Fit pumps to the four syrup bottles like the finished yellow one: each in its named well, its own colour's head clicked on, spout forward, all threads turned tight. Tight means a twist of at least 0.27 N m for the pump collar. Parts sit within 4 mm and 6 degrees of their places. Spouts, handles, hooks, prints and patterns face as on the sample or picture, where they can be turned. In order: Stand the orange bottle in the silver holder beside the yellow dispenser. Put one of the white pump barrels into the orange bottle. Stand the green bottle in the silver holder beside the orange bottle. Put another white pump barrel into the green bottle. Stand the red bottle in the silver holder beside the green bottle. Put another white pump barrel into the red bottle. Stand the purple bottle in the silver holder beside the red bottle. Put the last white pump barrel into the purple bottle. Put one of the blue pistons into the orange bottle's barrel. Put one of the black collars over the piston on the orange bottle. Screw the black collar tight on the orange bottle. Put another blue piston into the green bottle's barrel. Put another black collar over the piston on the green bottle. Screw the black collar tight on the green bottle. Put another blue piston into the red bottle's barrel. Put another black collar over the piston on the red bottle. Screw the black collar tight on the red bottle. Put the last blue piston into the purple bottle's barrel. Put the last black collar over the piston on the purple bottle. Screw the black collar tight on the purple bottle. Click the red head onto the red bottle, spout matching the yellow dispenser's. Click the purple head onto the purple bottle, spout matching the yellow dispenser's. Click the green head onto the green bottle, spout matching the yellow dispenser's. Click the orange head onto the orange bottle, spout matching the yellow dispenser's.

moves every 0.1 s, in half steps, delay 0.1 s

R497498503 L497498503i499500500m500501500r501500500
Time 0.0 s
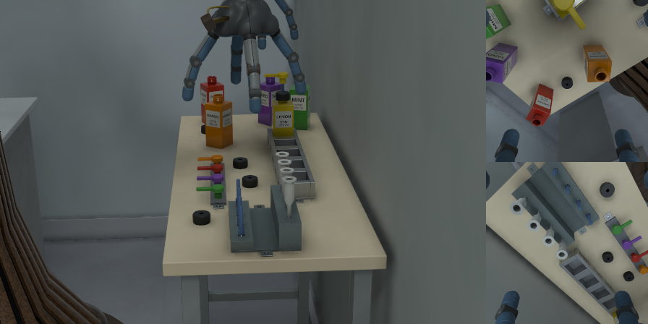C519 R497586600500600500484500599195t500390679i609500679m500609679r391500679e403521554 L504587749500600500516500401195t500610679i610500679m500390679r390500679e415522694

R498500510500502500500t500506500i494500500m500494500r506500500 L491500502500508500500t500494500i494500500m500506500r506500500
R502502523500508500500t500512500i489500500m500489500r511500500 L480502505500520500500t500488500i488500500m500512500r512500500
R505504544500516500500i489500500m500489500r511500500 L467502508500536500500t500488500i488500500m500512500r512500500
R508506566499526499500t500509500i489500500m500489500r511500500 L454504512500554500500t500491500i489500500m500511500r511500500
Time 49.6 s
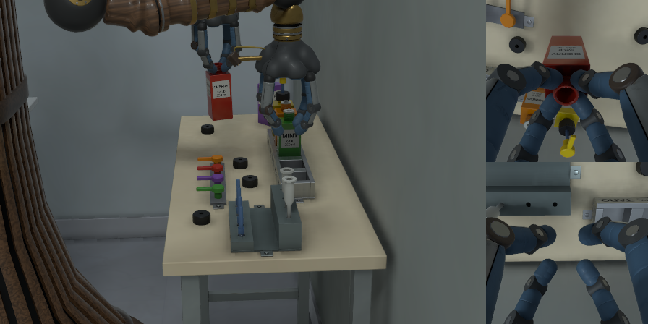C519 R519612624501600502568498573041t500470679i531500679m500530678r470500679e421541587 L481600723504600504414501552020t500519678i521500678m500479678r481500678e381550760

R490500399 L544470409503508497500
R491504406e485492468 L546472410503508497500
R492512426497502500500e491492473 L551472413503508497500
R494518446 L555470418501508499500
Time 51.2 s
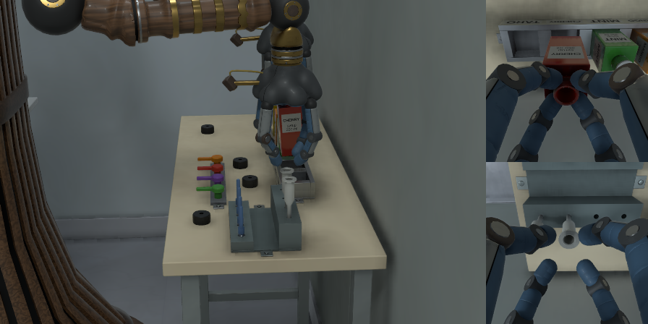C519 R517618597500600500569500573041t500470679i531500679m500530678r470500679e413541580 L522609672508599509427500568020t500519678i521500678m500479678r481500678e418538699

L497512503
hold
hold
hold
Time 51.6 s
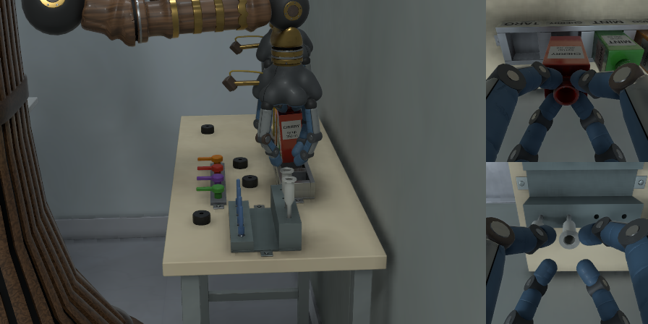C519 R517618597500600500569500573041t500470679i531500679m500530678r470500679e413541580 L522612671508599509427500568020t500519678i521500678m500479678r481500678e417538700

hold
hold
R497498506 L497498506
R495496507
hold
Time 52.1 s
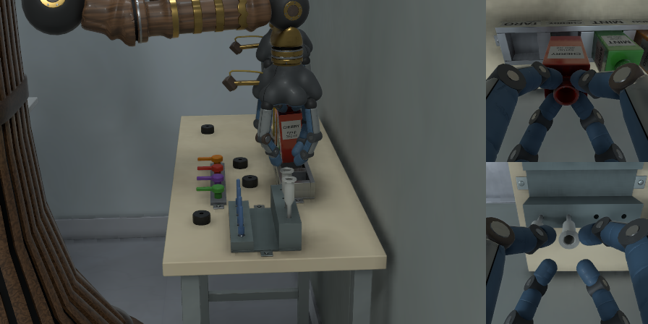C519 R517618597500600500569500573041t500470679i531500679m500530678r470500679e413541580 L522612672508599508427500568020t500519678i521500678m500479678r481500678e417538701

R497498503 L497496503i458501468r541502469
hold
hold
R499500501 L499498501503500500500
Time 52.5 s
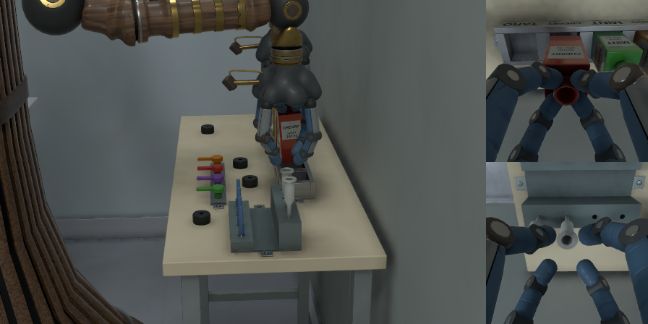C519 R517618598500600500569500573041t500470679i531500679m500530678r470500679e413541580 L522613672508599508427500568020t500519678i521500678m500479678r481500678e417539701

R499504501 L499502501
R497506503 L499506501503500500500
R497506503 L498508504
R497506503500498500500 L497506503
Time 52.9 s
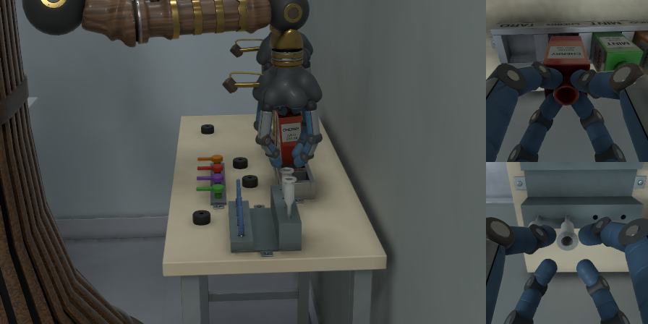C519 R517619598500600500569500573041t500470679i531500679m500530678r470500679e413541580 L522614672508599511427499568020t500519678i521500678m500479678r481500678e418538700

R497506503 L493502498
R497506503 L490498492
R497506503 L492498494
R497506503 L496500501499500501500
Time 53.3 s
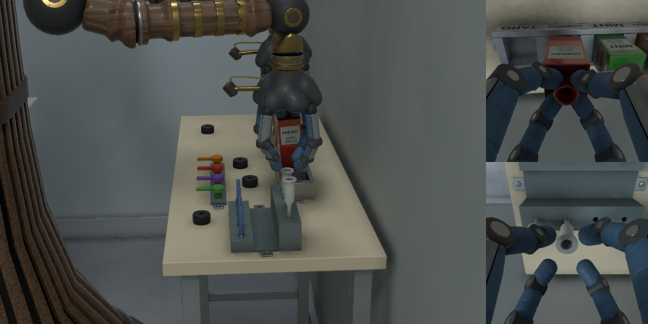C519 R517621598500600500568500573041t500470679i531500679m500530678r470500679e414541580 L522615671508599511427499568020t500519678i521500678m500480678r481500678e418538700

R497506503 L500502506496500504500
R499508501 L502502509494500505500
R499508501 L504502510494500505500
R496508501 L505502509496500504500
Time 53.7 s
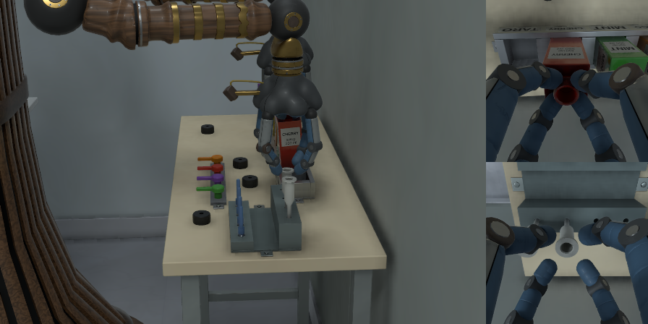C519 R517623598500600500568500573041t500470679i531500679m500530678r470500679e414541581 L522617672505600507427498568020t500519678i521500678m500480678r481500678e420537700

R496506501 L504502507496500504500
R496506501 L502500509
R497508503 L501502507497500503500
R497508503 L501504507
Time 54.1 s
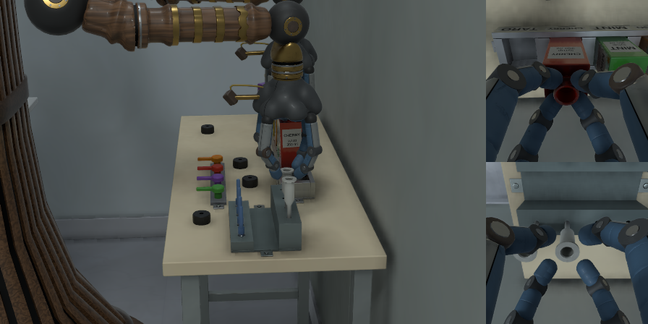C519 R517625598500600500568500573041t500470679i531500679m500530678r470500679e414541581 L523618673503600505427498568020t500519678i521500678m500480678r481500678e421537700

R497508503 L502506509496500501500
R499508501 L501506507
R499506501 L501504504499500501500e512492489
L501504504499500501500e515490489
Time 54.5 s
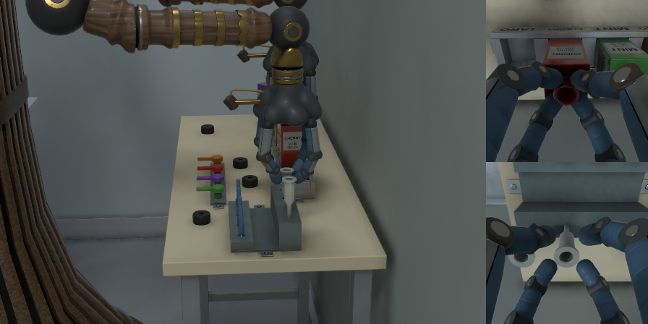C519 R517627598500600500568500573041t500470679i531500679m500530678r470500679e414541581 L524620674501600503427499568020t500519678i520500678m500480678r481500678e423536701

R496498501 L500506503499500501500
L498506504
L497506503
L497506503
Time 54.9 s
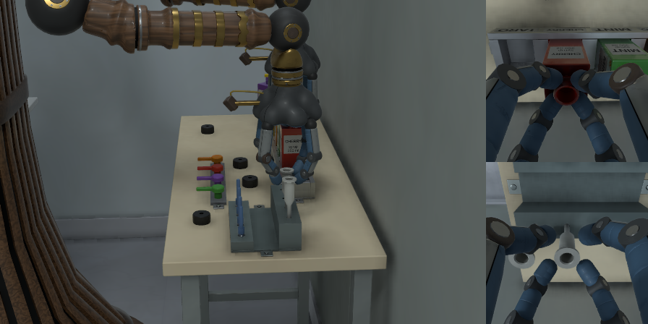C519 R517628598500600500568500573041t500470679i531500679m500530678r470500679e414541581 L525622675500600502427499568020t500519678i520500678m500480678r481500678e424535700

L497506503
L497506503
L497504503
hold
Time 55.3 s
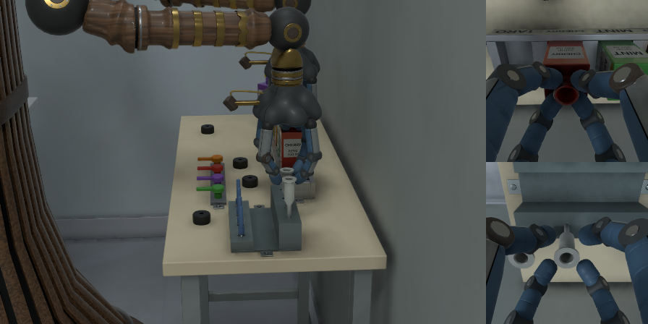C519 R517628598500600500568500573041t500470679i531500679m500530678r470500679e414541581 L525625675500600502427499568020t500519678i520500678m500480678r481500678e425535700

hold
Rt500502500i499500500m500499500r501500500 L499494501t500475483i463501474m500535474r536501475
R497498503499502501500t500505500i495500500m500496500r505500500 Lt500489494i483501491m500516491r516500491
Rt500505500 L497492503t500501500i500500501m500500501r500500501
R499498501500500500500t500506500i495500500m500496500r505500500 Lt500501500i501500500m500499500r499500500
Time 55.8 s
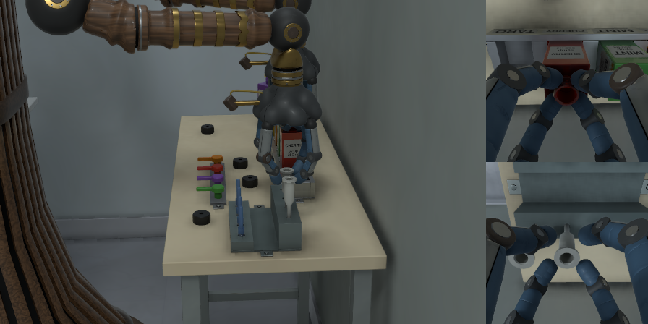C519 R517628598500600500569501573036t500473679i529500679m500529679r472500679e415541581 L525625675500600502427499568021t500520678i521500679m500479678r480500679e425535700

Rt500505500i495500500m500496500r505500500 L497492503t500501499i501500499m500499499r499500499
Rt500505500i495500500m500496500r505500500 Lt500501499i501500499m500499499r499500499
Rt500506500i495500500m500496500r505500500 Lt500504499i504500499m500496499r496500499
Rt500506500i495500500m500495500r505500500 L499496501499500501500t500508500i508500500m500492500r491500500
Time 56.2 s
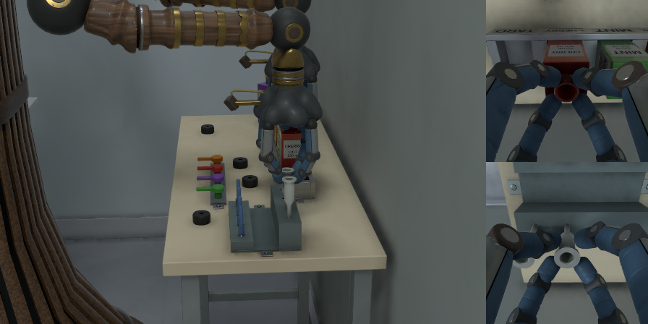C519 R517628598500600500568500573027t500478679i524500679m500525679r477500679e415541581 L525624675500600502427499568026t500523678i523500679m500477678r478500679e424535700

Rt500506500i495500500m500495500r505500500 Lt500507501i506500500r492500500
Rt500506500i495500500m500495500r506500500 Lt500504501m500496501r495500501
Rt500501500i494500500m500499500r506500500 Lr499500500
Rt500502499i498500499m500498499r502500499
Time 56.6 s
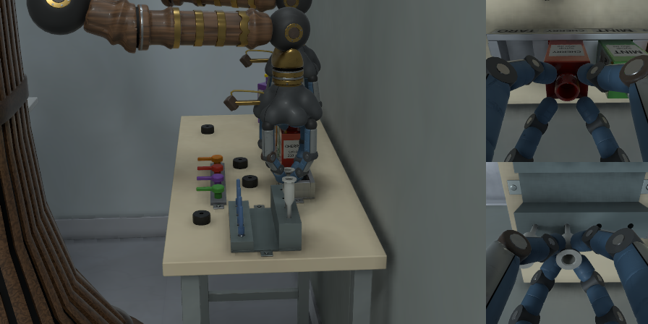C519 R517628598500600500568500573017t500484680i519500679m500521679r482500679e415541581 L525624675500600502427499568040t500530679i530500679m500470678r470500679e425535700

Rt500506496i493500496m500492496r507500496
Rt500510494i488500492m500486493r512500492
Rt500512493i484500490m500484491r516500490
Ri485500491
R497494503r514501492 L497496503
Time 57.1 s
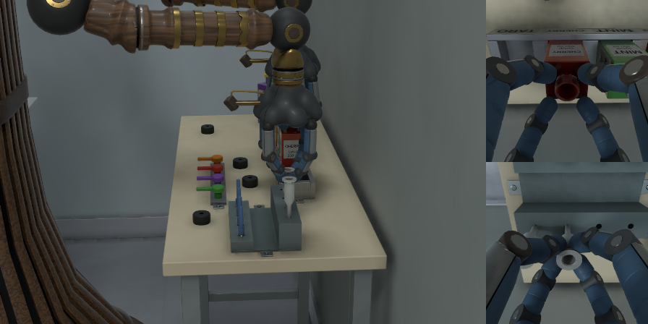C519 R517628598500600500568500573014t500486679i517500678m500519679r484499679e415541581 L525624675500600502427499568040t500530679i530500679m500470679r470500679e425535700

R497482503 L496484501
R496468501 L496470501
R496448501 L497448503500498500500
R497432503 L497428506500494500500
